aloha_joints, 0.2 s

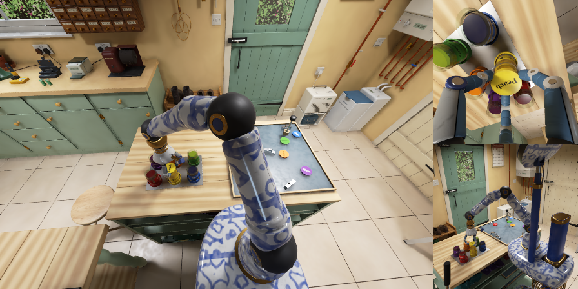R joints -22 34 29 98 -21 53 -60, 409 336 127, 2 1 -100, -50 86 0, 50, tips 0 -32 146, 29 17 146, -29 17 146. Torso joints 582. Base. Head -4 50. Camera 17 145 742, 64 -5 -76, -8 -100 0
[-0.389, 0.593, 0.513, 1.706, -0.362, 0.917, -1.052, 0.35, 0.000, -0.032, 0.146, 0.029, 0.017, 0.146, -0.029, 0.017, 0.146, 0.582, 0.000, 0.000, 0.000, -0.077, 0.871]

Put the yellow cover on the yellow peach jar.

[-0.390, 0.616, 0.506, 1.705, -0.367, 0.910, -1.053, 0.25, 0.000, -0.023, 0.143, 0.017, 0.010, 0.142, -0.016, 0.009, 0.142, 0.582, 0.000, 0.000, 0.000, -0.076, 0.871]
